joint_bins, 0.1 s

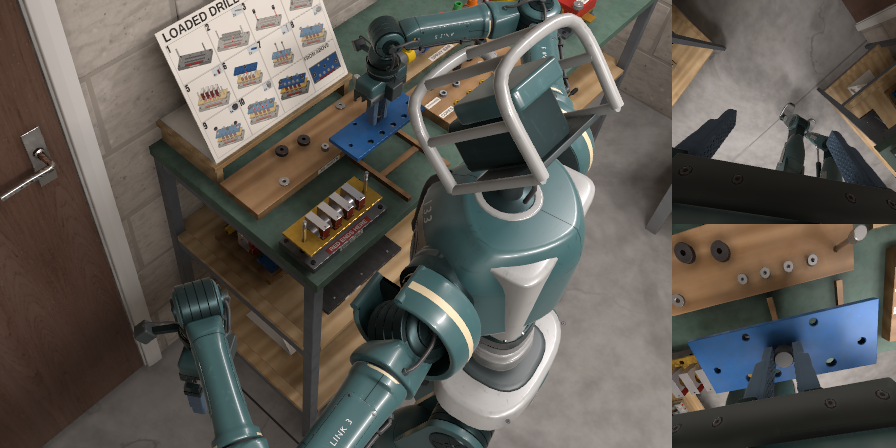R joints 100 65 -100 114 -86 88 -122, 411 -292 162, 0 0 -100, -17 -99 0, 22. L joints 132 94 -122 129 -86 100 -121, 303 382 187, 0 0 -100, 39 -92 0, 110. Torso joints 441. Base. Camera -129 747 1286, 31 -52 -79, -83 -56 4

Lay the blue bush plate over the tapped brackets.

131 117 128 131 132 127 142 30 128 128 128 128 129 129 128 255 127 128 128 128
